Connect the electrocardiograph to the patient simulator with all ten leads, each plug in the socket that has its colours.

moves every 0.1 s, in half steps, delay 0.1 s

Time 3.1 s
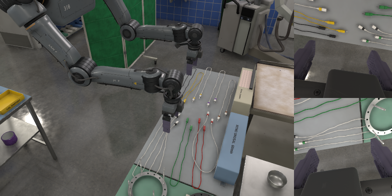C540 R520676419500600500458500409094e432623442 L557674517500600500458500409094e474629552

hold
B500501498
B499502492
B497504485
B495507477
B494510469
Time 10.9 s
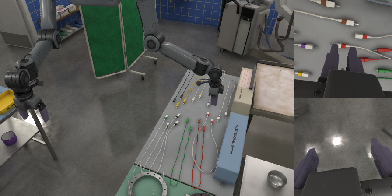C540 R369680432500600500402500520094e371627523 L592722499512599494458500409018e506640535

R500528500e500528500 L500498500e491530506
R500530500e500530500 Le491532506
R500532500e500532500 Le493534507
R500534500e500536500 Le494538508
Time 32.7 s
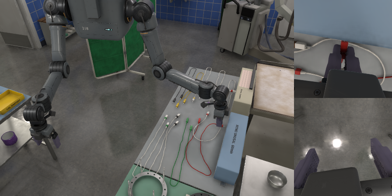C540 R369725432500600500402500520094e371672523 L595737470512599494458500409011e517681529

L511500494
L514500494
L516498493499500499500
L518496493
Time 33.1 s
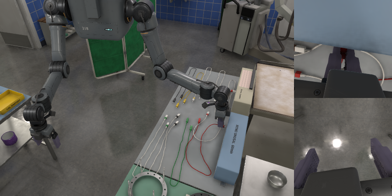C540 R369725432500600500402500520094e371672523 L597737469513599494458500409011e519680527

L520494492499500496500
L521494490
L524492490497500494500
L527492490496500493500
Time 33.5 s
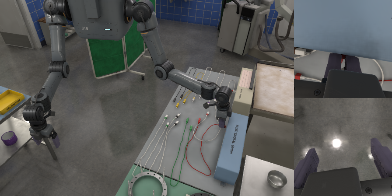C540 R368725433500600500402500520094e371672523 L598737468512599495458500409011e520679526

L528492489
hold
L510494496499500496500
L499498501500500500500
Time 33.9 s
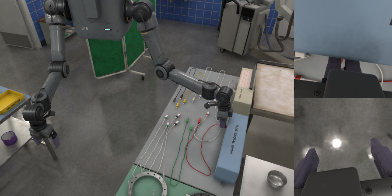C540 R368725433500600500402500520094e371672523 L599737468513599494457500410011e521679526

L496498504
hold
hold
L497498503500500500510
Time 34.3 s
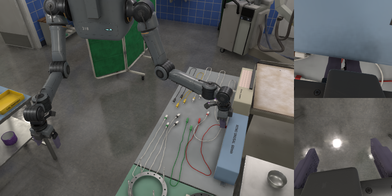C540 R369725432500600500402500520094e371672523 L599737468513599494457500410011e520679526

L497498503500500500507
hold
hold
L496496501
L493482504500498500500
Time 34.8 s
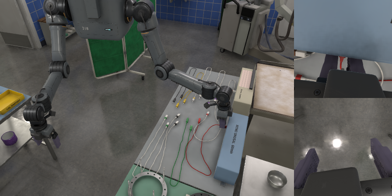C540 R369725432500600500402500520094e371672523 L599737468513599494457500410018e520680527

L489468508500496500500
L487464515501486501500
L486470523501474501500
L487482527500466500500
